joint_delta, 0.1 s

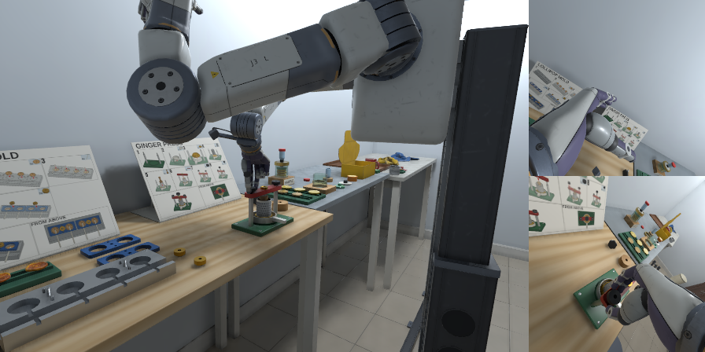R joints 89 8 -117 100 -102 100 -9, 451 -66 145, 0 0 -100, 23 -97 0, 33, tips 15 23 125, 23 71 125, 6 70 125, -10 40 66, -21 39 59. L joints 62 35 -13 117 63 -85 96, 552 138 605, 24 -91 -34, -95 -29 9, 96, tips 15 12 123, 21 -106 124, 4 -106 125, -13 -107 122, -28 -104 102. Torso joints 836. Base. Camera 2 779 368, 42 -89 -19, -90 -43 1

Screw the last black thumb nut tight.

R541526444615352421335499t501500500i500500500m500500500r500500499l500500499 L502499498500499499501500 B500500500
